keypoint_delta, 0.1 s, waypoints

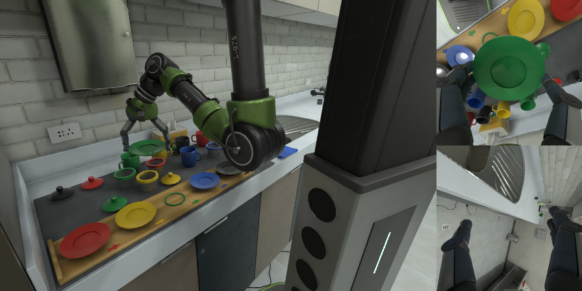R 510 229 1046, 17 52 83, 11 -85 51, 126, tips 0 -75 146, 12 74 147, -12 74 147. L -227 264 626, -1 100 0, -98 -1 -19, 108, tips 0 63 146, 12 -62 147, -12 -62 147. Base. Camera 482, 0 39 92, 100 1 0

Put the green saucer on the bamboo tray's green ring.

R500499500499500498500501499i500500500m500500500 L561504491518502495487499504t500484504i500515502m500514502 B500500500
